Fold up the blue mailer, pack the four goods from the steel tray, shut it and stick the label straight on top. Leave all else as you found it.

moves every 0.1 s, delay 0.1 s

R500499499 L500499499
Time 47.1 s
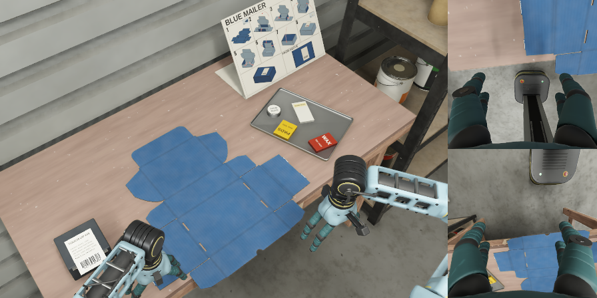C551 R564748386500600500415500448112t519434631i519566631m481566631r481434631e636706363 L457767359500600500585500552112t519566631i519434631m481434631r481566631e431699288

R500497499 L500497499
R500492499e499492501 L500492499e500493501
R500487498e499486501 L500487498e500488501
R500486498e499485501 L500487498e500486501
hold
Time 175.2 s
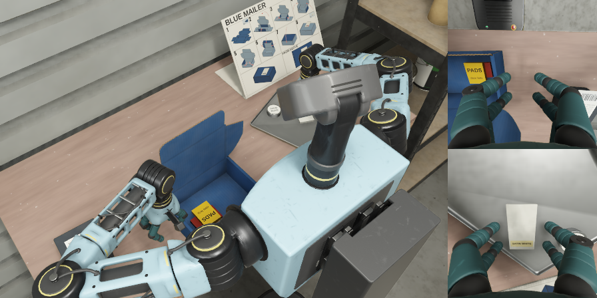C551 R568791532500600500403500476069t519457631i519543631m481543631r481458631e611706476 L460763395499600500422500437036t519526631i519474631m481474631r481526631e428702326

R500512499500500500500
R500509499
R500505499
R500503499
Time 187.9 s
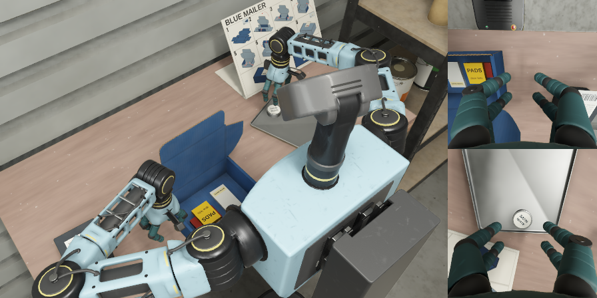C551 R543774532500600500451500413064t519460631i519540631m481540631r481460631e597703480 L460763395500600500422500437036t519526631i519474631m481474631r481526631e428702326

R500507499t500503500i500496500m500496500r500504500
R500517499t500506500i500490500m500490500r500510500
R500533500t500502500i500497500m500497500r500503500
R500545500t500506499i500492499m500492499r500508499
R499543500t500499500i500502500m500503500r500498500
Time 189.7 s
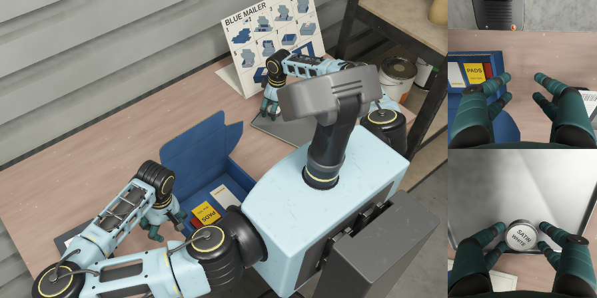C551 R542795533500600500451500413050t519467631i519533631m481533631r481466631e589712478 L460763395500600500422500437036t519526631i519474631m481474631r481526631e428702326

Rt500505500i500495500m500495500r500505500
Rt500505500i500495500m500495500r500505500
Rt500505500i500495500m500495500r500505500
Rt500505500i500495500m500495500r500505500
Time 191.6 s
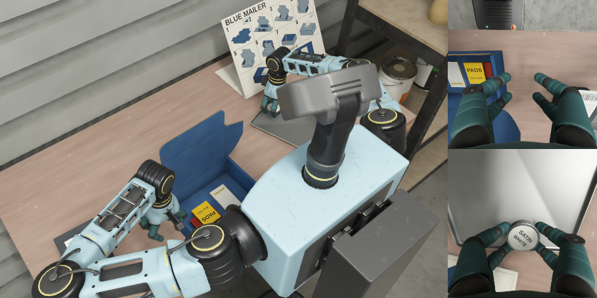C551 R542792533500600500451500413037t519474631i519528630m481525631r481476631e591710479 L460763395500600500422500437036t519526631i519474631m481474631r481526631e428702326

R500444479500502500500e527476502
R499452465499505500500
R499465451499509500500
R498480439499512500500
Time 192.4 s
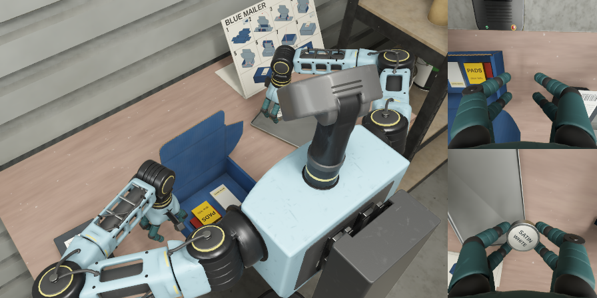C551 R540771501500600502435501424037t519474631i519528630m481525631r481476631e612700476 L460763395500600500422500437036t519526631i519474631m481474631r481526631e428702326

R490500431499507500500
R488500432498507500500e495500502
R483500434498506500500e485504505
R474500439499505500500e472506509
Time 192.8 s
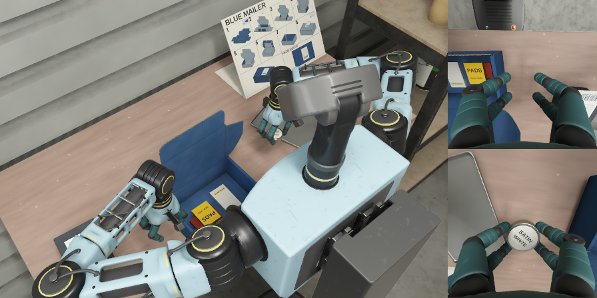C551 R536771478500600501429501430037t519474631i519528630m481525631r481476631e612701477 L460763395500600500422500437036t519526631i519474631m481474631r481526631e428702326

R465501443499504500500
R457501448499503500500
R452501452499503500500
R450501454
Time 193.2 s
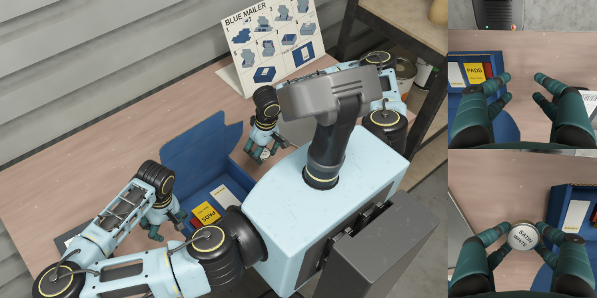C551 R525772462500600501426501432037t519474631i519528630m481525631r481476631e601704479 L460763395499600500422500437036t519526631i519474631m481474631r481526631e428702326

R449501455500502501500
R450503456500502501500e438510494
R453507458
R465521468
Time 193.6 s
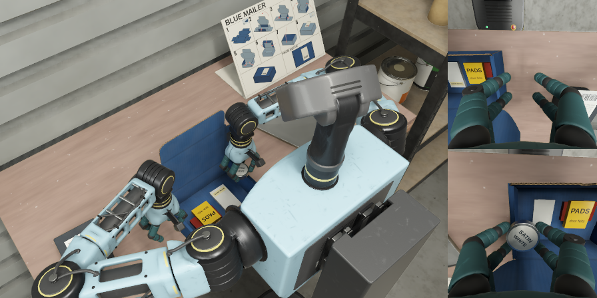C551 R508772447501600501424501434037t519474631i519528630m481525631r481476631e579708479 L460763395499600500422500437036t519526631i519474631m481474631r481526631e428702326

R478536479500501501500
R491546490
R498546497
R501536500
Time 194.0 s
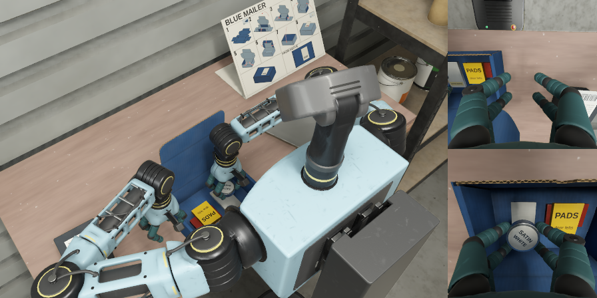C551 R500786439501600501424501435037t519474631i519528630m481525631r481476631e566716474 L460763395500600500422500437036t519526631i519474631m481474631r481526631e428702326

R502525501
R502515500
R501509500
R501505500
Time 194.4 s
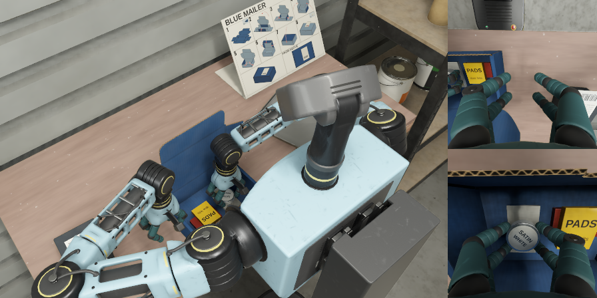C551 R500793440500600501424501435037t519474631i519528630m481525631r481476631e566719473 L460763395500600500422500437036t519526631i519474631m481474631r481526631e428702326

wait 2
Rt500506499i500490498m500490498r500509498
Rt500502499i500497499m500497499r500503499
Rt500499500i500501500m500501500r500499500
Rt500497500i500503500m500503500r500497500
Rt500495500i500505500m500505500r500495500
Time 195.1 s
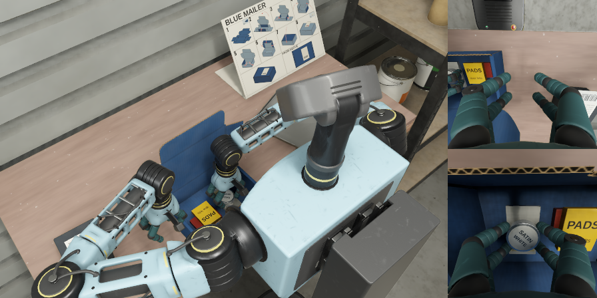C551 R500794440500600501424501435040t519473630i519529631m481527631r481475630e566719472 L460763395500600500422500437036t519526631i519474631m481474631r481526631e428702326

Rt500492500i500507500m500508500r500489500
Rt500494500r500491500
Ri500502500m500504500r500494500
hold
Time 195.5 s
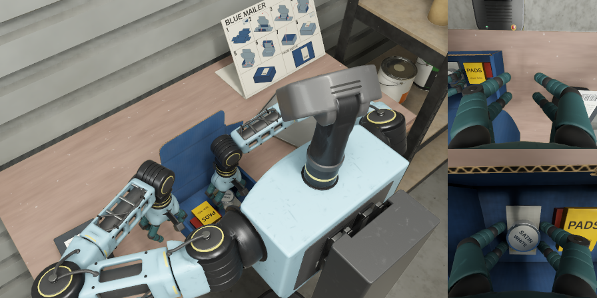C551 R500794440500600501424500435054t519465631i519535631m481534631r481466631e566719472 L460763395500600500422500437036t519526631i519474631m481474631r481526631e428702326

hold
R501498500
R501496500
R501491500
R501481500
R501471499
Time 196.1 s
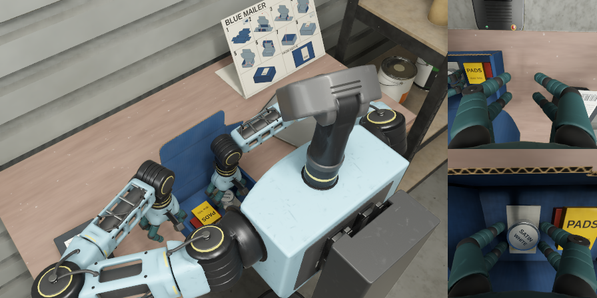C551 R500793440500600501424500435054t519465631i519535631m481534631r481466631e566719473 L460763395500600500422500437036t519526631i519474631m481474631r481526631e428702326

R501460499e501481508
R501454499e500478508
R501458500
R502469500
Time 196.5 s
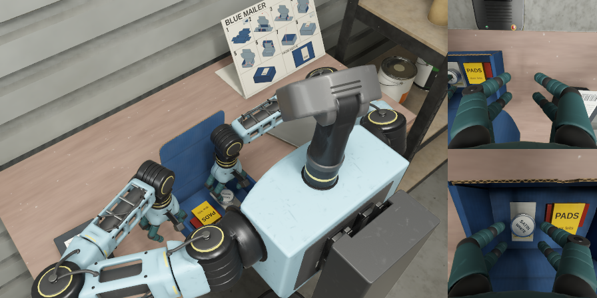C551 R500781440499600501424500435054t519465631i519535631m481534631r481466631e567714475 L460763395500600500422500437036t519526631i519474631m481474631r481526631e428702326

R501483500
hold
hold
hold
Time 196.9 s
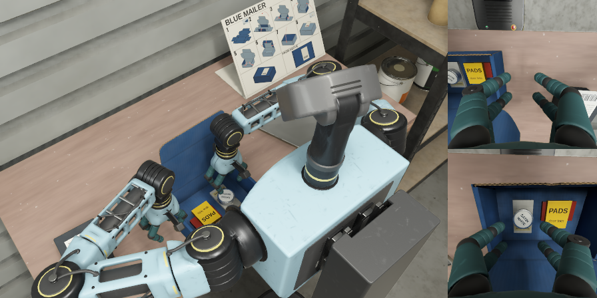C551 R500773440500600501424500435054t519465631i519535631m481534631r481466631e567710476 L460763395500600500422500437036t519526631i519474631m481474631r481526631e428702326

hold
hold
R502500500
R503500500
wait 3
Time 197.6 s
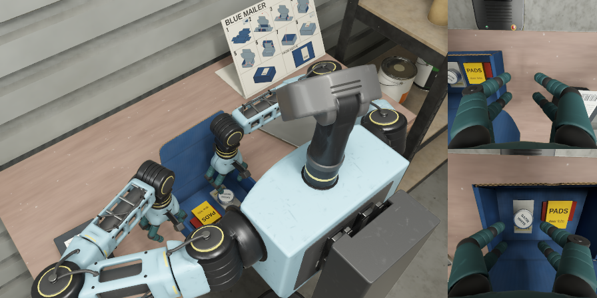C551 R500773440500600501424500435054t519465631i519535631m481534631r481466631e567710476 L460763395500600500422500437036t519526631i519474631m481474631r481526631e428702326

R504498500500498501500t500505501i500495501m500495501r500505501
R508496501500495502500
R514493503500490504500i500495500m500495500
R520490504500486505500t500505500i500495500m500495500r500505500
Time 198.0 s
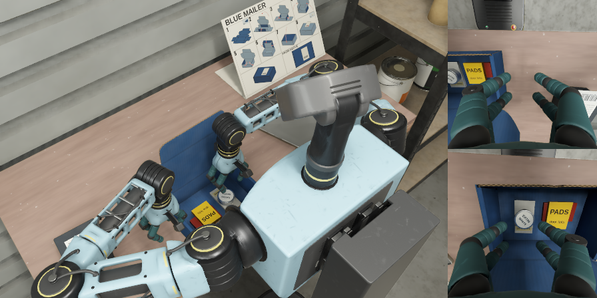C551 R502772440499600501426499433046t519469631i519532631m481531631r481469631e568710477 L460763395500600500422500437036t519526631i519474631m481474631r481526631e428702326

R524488506500483506500i500496499m500495499r500504499
R526488506500482507500t500512497i500482496m500482495r500518495
R527487507500481507500t500505499i500493499m500493499r500508499
R527487506501481507500t500499500i500501501m500502501r500499501
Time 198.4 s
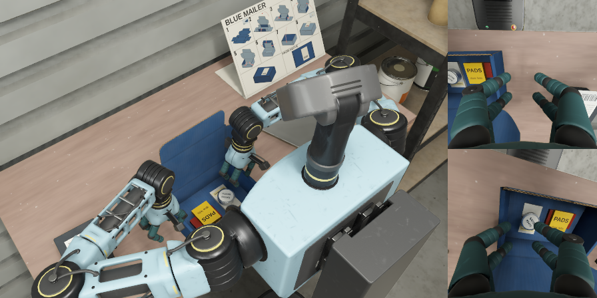C551 R509768442491600500441494420028t519478630i519522630m481521629r481479629e579707479 L460763395500600500422500437036t519526631i519474631m481474631r481526631e428702326

R526487506501482506500
R524489506501483506500
R519491504500487505500
R514494503500490503500i500501500
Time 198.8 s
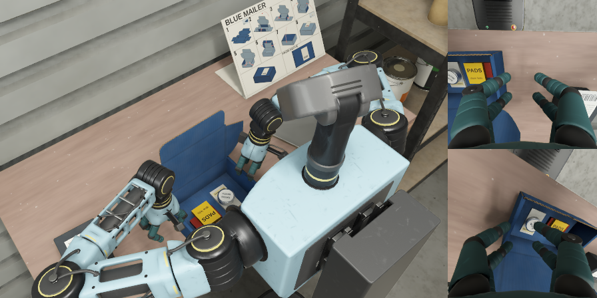C551 R517764444483599498459491409035t519474631i519526631m481525631r481475631e593704480 L460763395500600500422500437036t519526631i519474631m481474631r481526631e428702326

R508497501
hold
hold
R501499499500500500500
hold
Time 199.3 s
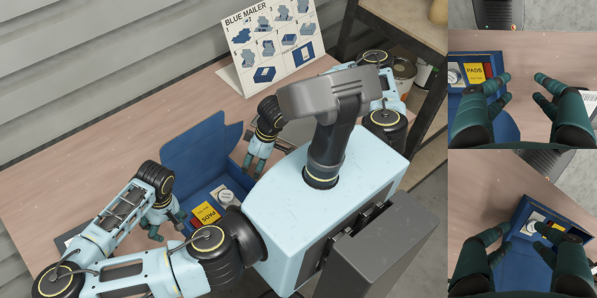C551 R520763445482598497466490407036t519474631i519526631m481526631r481475631e599703480 L460763395500600500422500437036t519526631i519474631m481474631r481526631e428702326

hold
B496499498
B484497493
B468495485
B455493479
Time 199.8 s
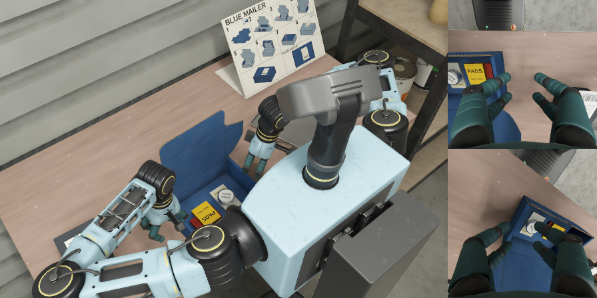C551 R521763444482598496465490407036t519474631i519526631m481526631r481475631e602703478 L461764395500600500422500438036t519526631i519474631m481474631r481526631e430702325

R506498496 B449492476
L503498498500501500500 B450492477
B460494481
B476496489
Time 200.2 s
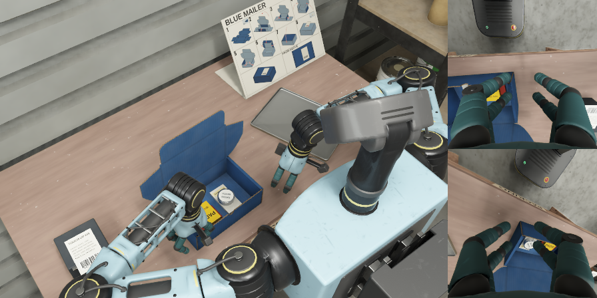C551 R545763430481598498458490410036t519474631i519526631m481526631r481475631e628703457 L482763384499600501417500444036t519526631i519474631m481474631r481526631e444702318

hold
hold
hold
hold
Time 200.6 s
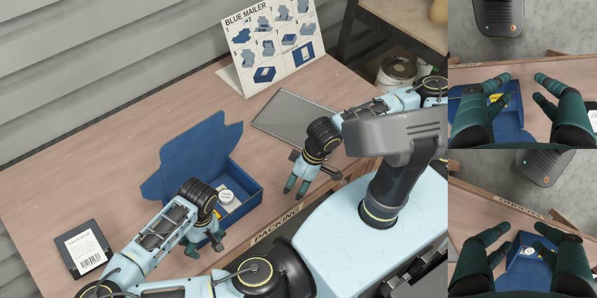C551 R548763428481598498457490410036t519474631i519526631m481526631r481475631e630703455 L484763383500600500416500445036t519526631i519474631m481474631r481526631e446702318

hold
hold
hold
hold
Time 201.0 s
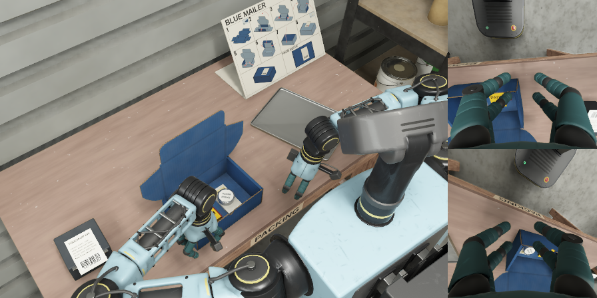C551 R548763428481598498457490410036t519474631i519526631m481526631r481475631e630703455 L484763383500600500416500445036t519526631i519474631m481474631r481526631e446702318

R497498507500498501500 L496499502501503500500
R495495515500494502500 L491496502503506500500
R490490530501489504500 L483493505506511500500
R485486543501484506500 L476491508508516499500
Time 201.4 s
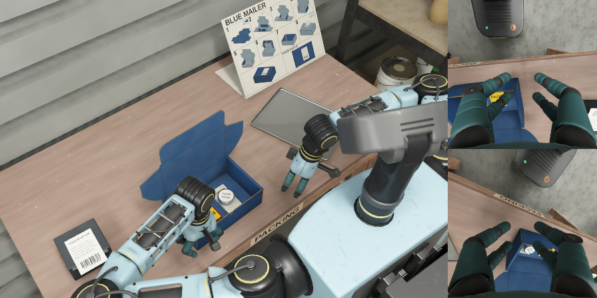C551 R547763430481598498459490409036t519474631i519526631m481526631r481475631e630703455 L483763384500600501415501448036t519526631i519474631m481474631r481526631e446701317

R481483554501481508500 L470490511509520499500
R479482559501479509500 L467489512510521499500
R479482560502479509500 L465488512511522499500
R479482558502478509500 L465487511511522499500
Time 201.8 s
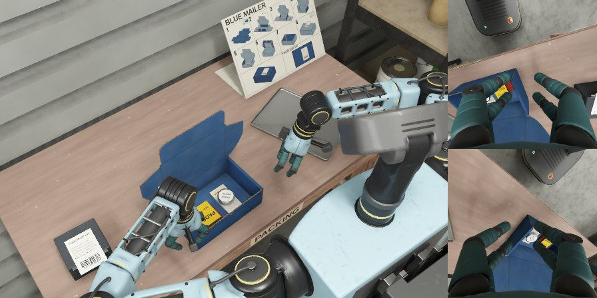C551 R541758446474596493480488403036t519474631i519526631m481526631r481475631e631701455 L474760388503599510406506467036t519526631i519474631m481474631r481526631e447699310

R481484553502478509500 L466488511511522499500
R482486546502478509500e484499504 L466488511511522499500
R484489538502478509500e482499504 L466489512511523499500
R485491532502478510500 L467489512511523499500
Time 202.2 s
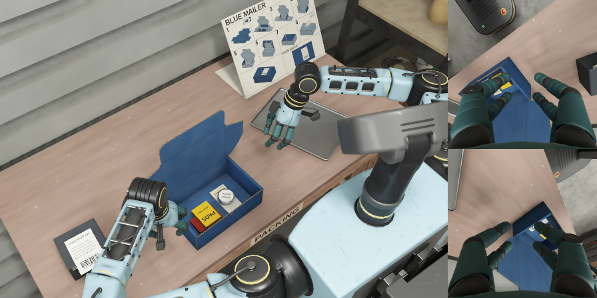C551 R534752465467593486507488401036t519474631i519526631m481526631r481475631e627700457 L462756392509597522401511493036t519526631i519474631m481474631r481526631e448696304

R486493527502478510500 L469489513511523499500
R487494524502478510500 L472490513511522499500
R488494522502478510500 L475492514510522500500
R488495521501478509500 L476493515510522500500
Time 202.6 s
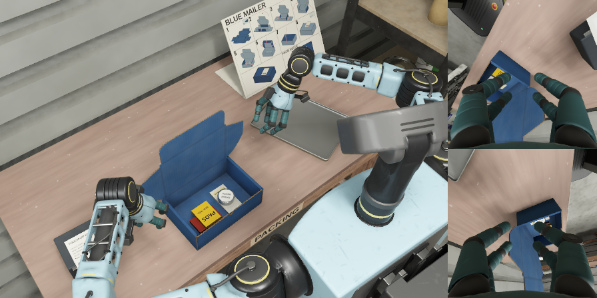C551 R528750475461590478533492406036t519474631i519526631m481526631r481475631e620701458 L451752397518594530403512521036t519526631i519474631m481474631r481526631e448696304

R488495520501479509500 L478493516510523500500
R489495519501480509500 L479493516510523500500
R491496514502484507500 L481493516510523500500
R495497509502489505500 L482494516510523500500
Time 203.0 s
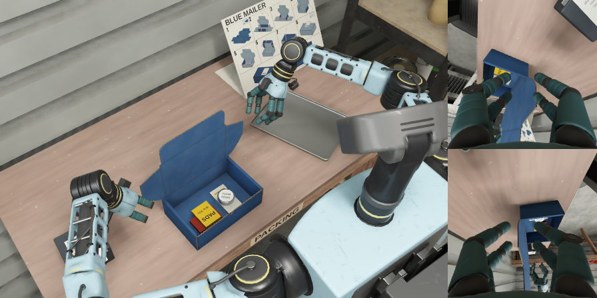C551 R523748482459585468557497418036t519474631i519526631m481526631r481475631e611702458 L443750402527590534412509547036t519526631i519474631m481474631r481526631e447697309

R498498504501494503500 L483494515510522500500
L484495514510520500500
L488496511508516500500
L491497508505511500500
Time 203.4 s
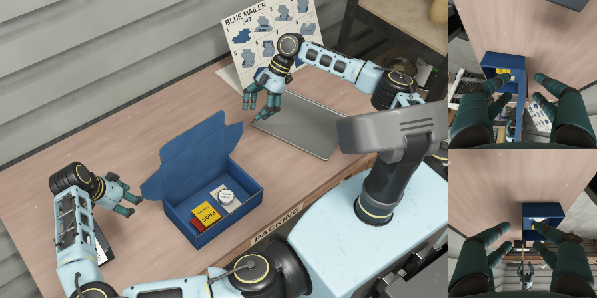C551 R522747485458584465565501424036t519474631i519526631m481526631r481475631e607702458 L436748408537586536428503569036t519526631i519474631m481474631r481526631e445700317

L496498504503506500500
hold
L501499500
hold
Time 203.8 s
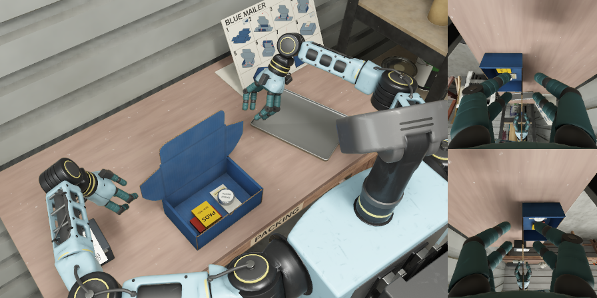C551 R522747485458584465565501424036t519474631i519526631m481526631r481475631e607702458 L434747410542584536435499576036t519526631i519474631m481474631r481526631e445701321

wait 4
L501498500
hold
hold
hold
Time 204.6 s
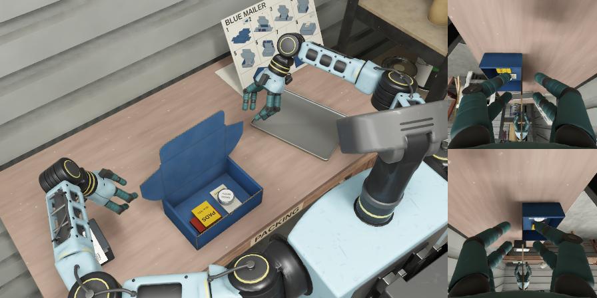C551 R522747485458584465565501424036t519474631i519526631m481526631r481475631e607702458 L434747410541584536435499576036t519526631i519474631m481474631r481526631e445701321

R497500496t500504500i500495500m500495500r500505500 L505500502t500495500i500505500m500505500r500495500e499497504
R493501492 L510501506
R484502485t500504500i500495500m500495500r500506500e490499499 L518502513500500501500t500495500i500505500m500505500r500495500
R477503479t499500500i500499500m500499500r500502500 L525503518t500497499i500504499m500505499r500495499
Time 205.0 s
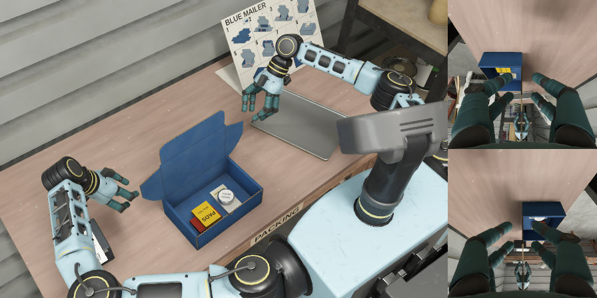C551 R519748483458584465565501424028t519478631i519522631m481522631r481479631e606703458 L436748412541584536435499576027t519521631i519478631m481479631r481522631e445700322

R473503475t500507498i500489496m500488496r500512496 L530504521t500489496i500516494m500517494r500483494
R473504475t500503500i500498500m500498500r500501500 L530505521t500495499i500507498m500507498r500493498
R478503479t500507498i500488496m500488496r500512496 L525504518500500500500t500490497i500515495m500514495r500486495
R484502485t500498501i500502501m500502501r500497501 L518502512t500505502i500493503m500492503r500507503
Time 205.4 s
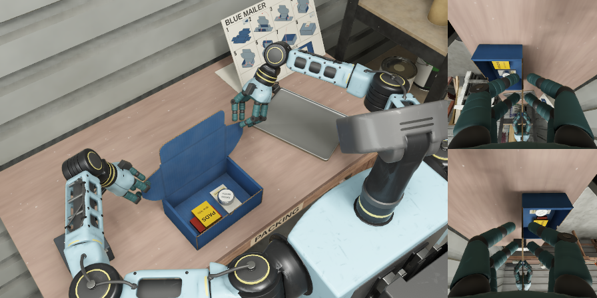C551 R510749475458584465565500424018t519482630i519516630m481516630r481485630e601703457 L445749419541584536435499576008t519514629i519489628m481489628r481511628e445701326

R492501492t500499501i500503501m500503501r500496501 L510500506r500508503
R497500495500499501500m500506502 L505499502r500511504
Lr500506501
Lr500502501
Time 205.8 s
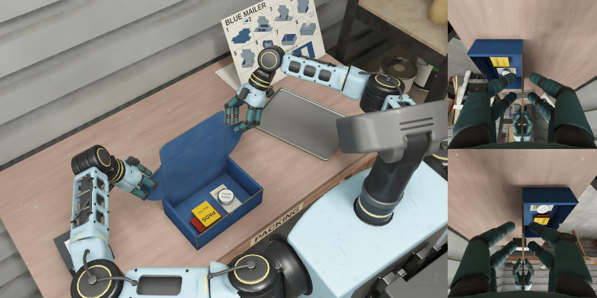C551 R508749473458584465565501424021t519481631i519518630m481518631r481482631e599704456 L448750421541584536435499576020t519519631i519482631m481482631r481518631e445701327

R502499500500500500500
hold
Rt500505500i500496500m500496500r500504500 Lt500496500i500505500m500505500r500494500
hold
Rt500505500m500495500r500504500 Lt500496500m500505500r500494499
Rt500505500i500496500m500496500r500504500 Lt500496500i500505500m500505500r500494500
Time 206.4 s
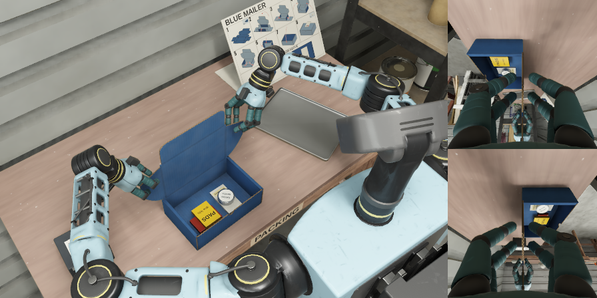C551 R508749473458584465565501424016t519485631i519517631m481516631r481484631e599704456 L448750421541584536435499576016t519516631i519484631m481484631r481516631e445701327

Rt500505500i500496500m500496500r500504500 Lt500496500i500505500m500505500r500495500
Rt500505500m500496500r500504500 Lt500496500i500505500m500505500r500495500
Rt500505500i500496500m500496500r500504500 Lt500496500i500505500m500505500r500495500
Rt500505500i500496500m500496500r500504500 Lt500496500i500505500m500505500r500495500
